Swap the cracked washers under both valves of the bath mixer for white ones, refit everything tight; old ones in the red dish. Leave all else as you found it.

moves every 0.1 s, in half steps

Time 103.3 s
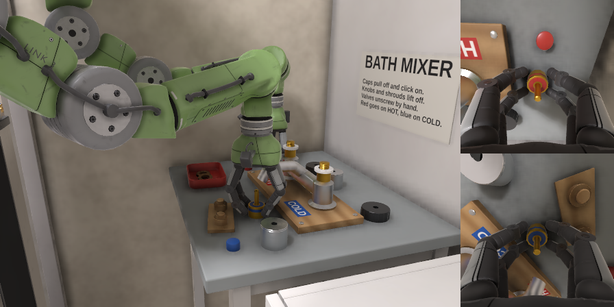C518 R510579415500600500404500527026t518479646i518521647m482521646r482479646e455525360 L525580483500600500475500597029t518522646i518478646m482478646r482522647e452527458

Ri500499500 Lr500499499
Rt500504500i500495500m500496500r500504500 Lt500496500i500505500m500504500r500494499
Lr500495500
Rt500504500i500495500m500496500r500504500 Lt500496500i500505500m500504500
Rt500504500i500495500m500496500r500505500 Lt500496500i500505500m500504500r500496500
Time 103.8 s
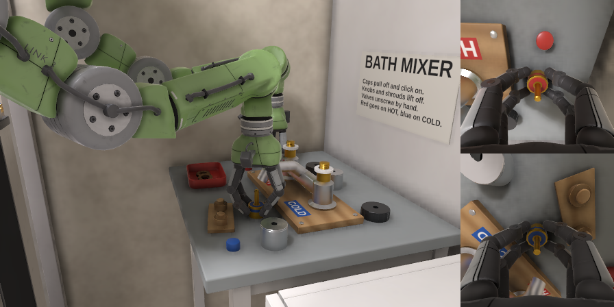C518 R510580415500600500404500527016t518483646i518516647m482517646r482483646e455525360 L525580483500600500475500597019t518518646i518483647m482482646r482517647e452527458

Rt500504500i500495500m500496500 Lt500496500i500505500m500504500r500495500
Rt500504500i500495500m500496500r500502500 Lt500496500i500505500m500504500r500495500
Rt500501500i500498500m500499500 Lt500498500i500502500m500504500r500498500
Rt500505498i500491496m500492497r500510496 Lt500497499i500505498m500505498r500495498
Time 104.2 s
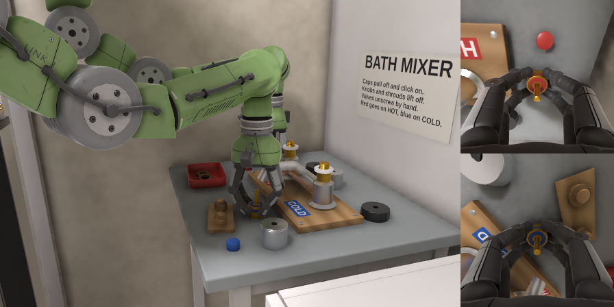C518 R510579415500600500404500527011t519486647i518513647m482516647r482484647e455525360 L525580483500600500475500597013t518515647i518485647m482485647r482514647e452527458

Rt500510495i500485492m500484493r500517493 Lt500493497i500513495m500512495r500488495
Rt500513494i500481491m500480491r500521491 Lt500488494i500519491m500518491r500481491
R500498500t500511495m500482492 L500500500t500487495i500520491m500518492r500480491
R500490500 L500492500i500518492
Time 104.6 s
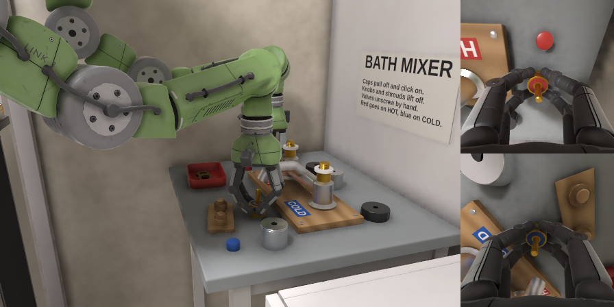C518 R510579415500600500404500527003t519490645i518509645m482512645r482486646e455525360 L525579483500600500475500597006t519512645i518489645m482489645r482512646e452527458

R506468499500486500500r500518492 L501470496500488500500m500515494
R516442500500466500500 L504442489500472500500
R527428502500442500500 L506428483500448500500
R537434503500422500500 L507434477500426500500
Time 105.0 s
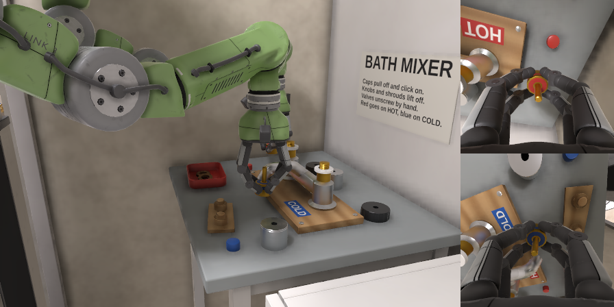C518 R514566415500600500400500496003t520490645i518509645m482512645r482486646e457520362 L526567481500600501449500586006t519511645i518489646m482489645r482511646e453522457

R543448504500408500500 L508448471498412500500
R545458503500404500500e538452527 L510460470498408500500
R545464503500406498500e538460527 L510468470500408500500e512454498
R545468503500406498500 L510474470500408500500
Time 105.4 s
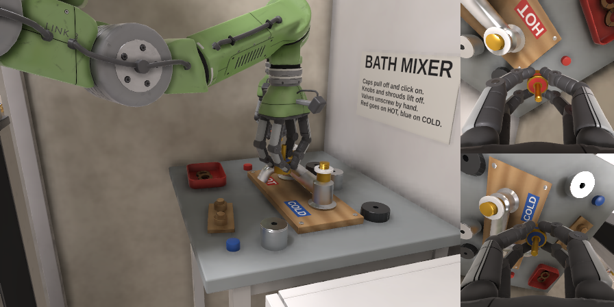C518 R524557416500600500425500434003t520490645i518509645m482512645r482486646e464513367 L528558475500600501407500537006t519511645i518489646m482489645r482511646e454515456

R543474502498404498500 L510478470498408500500
R543474504500404500500e540454522 L508478471498408500500
R543480504500404500500e542464522 L508482471500408500500e510456497
R545484503500404500500 L510484470500406500500
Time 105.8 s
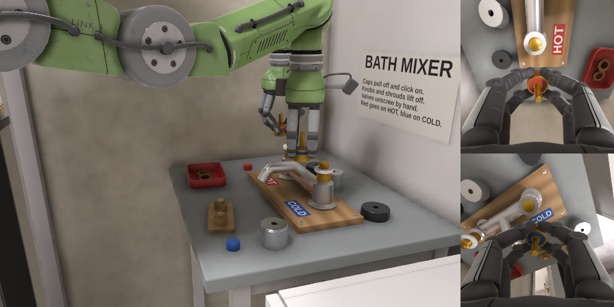C518 R533551417500600500485500401003t520490645i518509645m482512645r482486646e472508371 L529553469500600501404500471006t519511645i518489646m482489645r482511646e454510454

R545488503500404498500 L510488470498406500500
R545490503502406498500e522460511 L510488470498408500500e511454494
R535498503502418500500 L508492471500408500500e513466492
R526508500500438500500e522466509 L508492471500408500500e513470492
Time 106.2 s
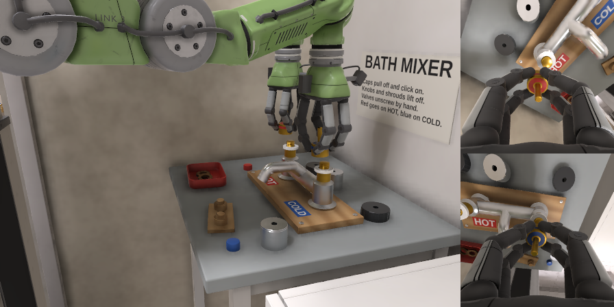C518 R542550417500600500546500411003t520490645i518509645m482512645r482486646e478504374 L531550462500600500443500418006t519511645i518489646m482489645r482511646e456506452

R516512502500462500500 L508494471500408500500e513472492
L507500469500408500500
R502502500 L506504475500420500500
R498502498500500498500 L505510479500438500500
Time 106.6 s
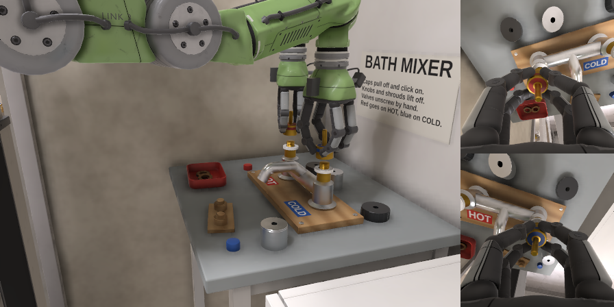C518 R543551417500600500556500417003t520490645i518509645m482512645r482486646e480503374 L533550457500600500501500400006t519511645i518489646m482489645r482511646e457504450

L502512488500462498500
hold
hold
L500502500500500500500
hold
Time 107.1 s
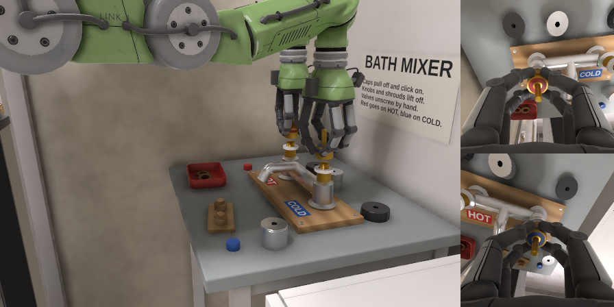C518 R543551417500600500556500417003t520490645i518509645m482512645r482486646e479503374 L533551456500600500512500401006t519511645i518489646m482489645r482511646e457504450

R500506500 L500504498
R502514498 L500514498e508488501
R502522498e506478501 L498522500e506494501
R500524498 L498524500
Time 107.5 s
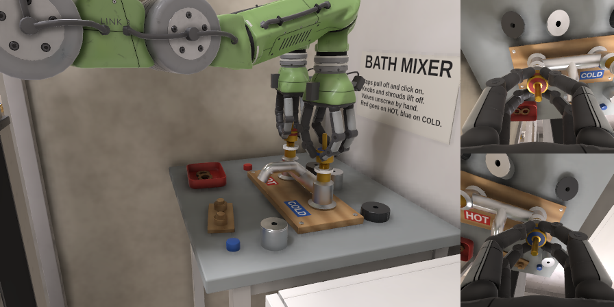C518 R544553417500600500556500417003t520490645i518509645m482512645r482486646e479504374 L533553456500600500512500401006t519511645i518489646m482489645r482511646e457506450

R500518500500506500500 L500518500500504500500
R500514500500528500500 L500514498500528500500i501518492m501515494r501482492
R498508498500554500500 L500506500500554500500i501518492m501515494r501482492
R500508498500580500500 L500506500500580500500i501517492m501515494r501482492
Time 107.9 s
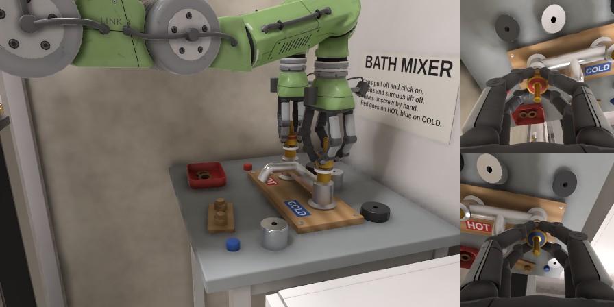C518 R544555417500600500539500408003t520491644i518510645m482512645r482487645e480505374 L533555456500600500493500400005t519510645i518489646m482489645r482511646e457507450

R500508500500598500500 L500506500500596500500i501517492m501515493r501482492
R500508500500604500500 L500506500500604500500i501518492m501515493r501482492
R500508500500606500500 L500506500500604500500i501518492m501515494r501482492
R500508500498606500500 L500506500500606500500i501517492m501515494r501482492
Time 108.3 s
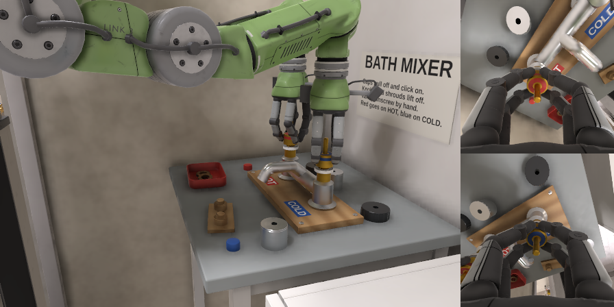C518 R543555417500600501468501405003t520491644i518510645m482512645r482487645e480509374 L533555456500600500428500430005t519510645i518489646m482489645r482511646e457510450

R500508500498606500500 L500506500500606500500i501518492m502515494r501482492
R500508500498606500500 L500506500500606502500i502518492m502515493r502482492
R502508500500606500500 L500506500500604502500i502518492m502515493r502482492
R502508500498606498500 L500506500500604500500t498491496i502518492m502515493r502482492
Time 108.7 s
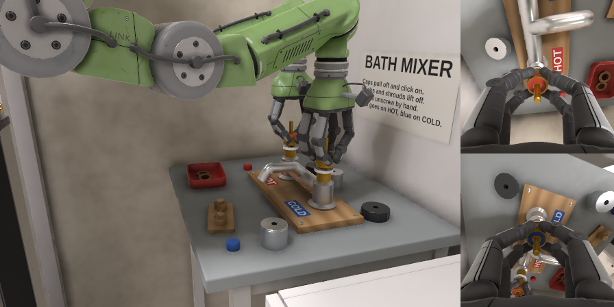C518 R543555417500600501411500454003t520491644i518510645m482512645r482487645e481513374 L533555456500600500400500500005t519510645i518489646m482489645r482511646e458513450

R502508500498608500500 L500506500500606500500i502518492m502515493r502482492
R502508500498608500500 L500506500500604500500i502518492m502515493r502482492
R502508498500606500500 L500506500500604500500i502518492m502516493r502483492
R502508498500606500500 L500506500500606500500i502518492m502516493r502483492
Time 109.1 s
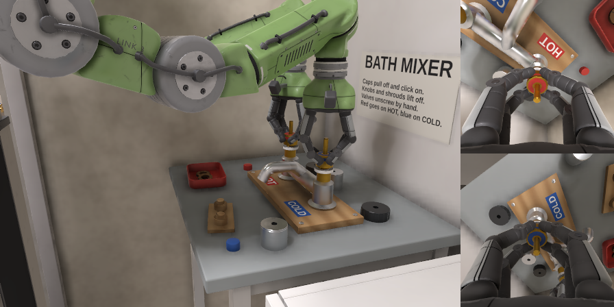C518 R543555417500600501404500529003t520491644i518510645m482512645r482487645e481518375 L533556456500600500428500569006t519510645i518489646m482489645r482511645e458517450

R502508498498606500500 L500506500500606500500i502518492m502516493r502483492
R502508498498606500500e513482508 L500506500500604500500i502518492m502516493r502483492e510480501
R502508498500606500500e509472507 L500506500500604500500i502518491m502516492r502483492
R502508498500608500500e511472504 L500506500502604500500i502518491m502516492r502483492e510474501
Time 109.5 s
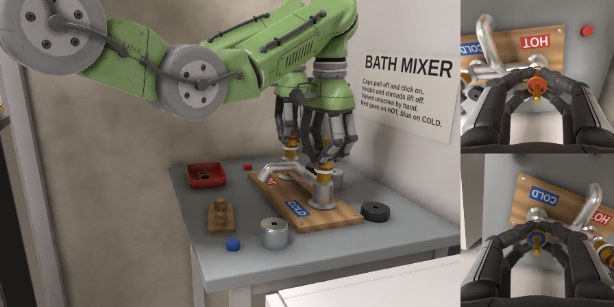C518 R543555417500600500450500587003t520491644i518510646m482512645r482487645e481520375 L533556456500600499496501600005t519510645i518489646m482489645r482511646e459519450

R502508498500608502500e509474507 L500506500502606500500i502518491m502516492r502483492
R502508498500606502500e511476506 L500506500500606500500i502517492m502516493r502483492e508470501
R501508496498606500500e509472505 L500504500500604500500i502517492m502515493r502483492
R502508498498606500500e509474505 L500504500500604500500i502517492m502515493r502483492e508470501
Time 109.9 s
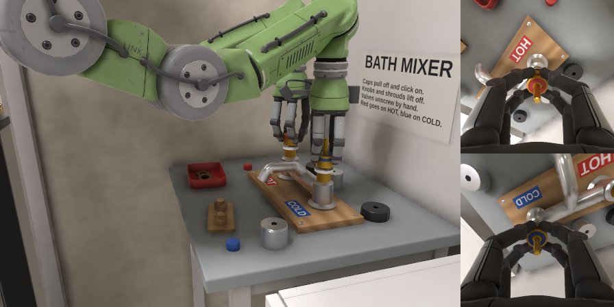C518 R543555417500600500525500597003t520491644i518510646m482512645r482488645e482519375 L533556456500600500567500575005t519510645i518489645m482489645r482511646e459519450

R501508496500606500500e511478504 L500506500500604500500i502517492m502516493r502483492e508470501
R501508496500608500500e509476505 L500506500500606500500i502518492m502516493r502483492e508468501
R501508496500604500500e507474505 L500504500500600500500i502517492m502516493r502483492
R501508496500588500500e509474505 L500504500500586500500i502517492m502516493r502483492e508476501
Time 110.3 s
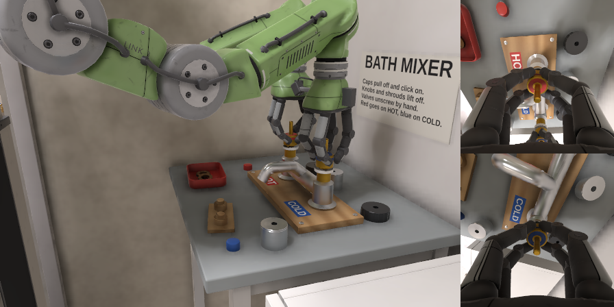C518 R544555417500600500585500553003t520491644i518510646m482512645r482488645e482520375 L533556456500600500600500508005t519511645i518489645m482489645r482511646e459519450

R499508496500566500500 L500504500500566500500i502517492m502515493r502483492
R499508496500538500500 L500504500500536500500i502517492m502515493r502483492
Li502517492m502515493r502482492
Li502517492m502515493r502483492
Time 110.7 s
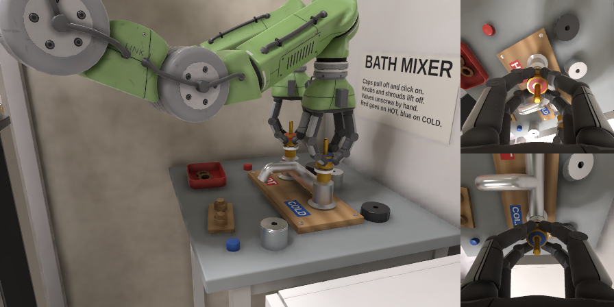C518 R544555417500600500597500524003t520491644i518510646m482512645r482488645e482520375 L533556456500600500597500478005t519511645i518489645m482489645r482511646e459519450

Li502517492m502515493r502483492
Rt499507497 L500506500t499493497i501512495m501511495r501487495
Rt499502499i500490495m500490496r500510496 Lt500498499i500504499m500503499r500496499
Rt499494501i500502499m500501499r500500499 Lt500501500i500499500m500499500r500501500
Rt499489502i500509501m500507501r500493501 Lt500501500i500499500m500499500r500501500
R500508498498498500500t499489502i500510501m500507501r500492501 L500506500500496500500t500502500i500498500m500498500r500501500
R500508500500496500500t499491502i500509501m500507501r500492502 L502506498500494500500t500502500i500498500m500498500r500502500
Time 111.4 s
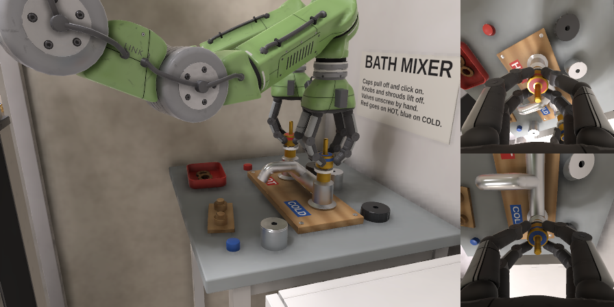C518 R543555417500600500597500525019t519482646i518517646m482518646r482483646e482520375 L533556456500600500598500478010t519513646i518488646m482487646r482514646e459519450

R500508502500488500500t499497501i500506501m500503501r500496501 L502506498500488500500t499505500i500494500m500494500r500505500
R500506502500468500500t500500501i500501500r500499500 L502506498500468500500t499507500i500493500m500493500r500506500
R500506502500444500500t500502500i500499500r500501500 L502506498500444500500i500493500r500507500
R500506500500420500500m500499500 L502504498500420500500t500502501i500496501m500497501r500503501
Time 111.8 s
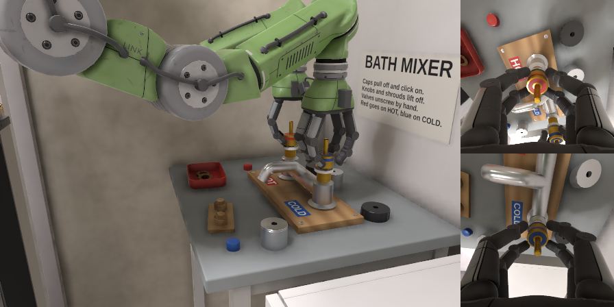C518 R543556417500600500589500546026t518479647i518522647m482521647r482479646e481519375 L533556456500600500600500501023t518520646i518481646m482481646r482519646e458518450

R500506500500404500500 L500504498500404500500i500499501
R500504500500398500500i500499500 L500504500500396500500r500499500
R500504502500396500500 L500504500500396500500i500501500m500501500
R500504502500396500500e505452503 L500504500500396500500e506466501
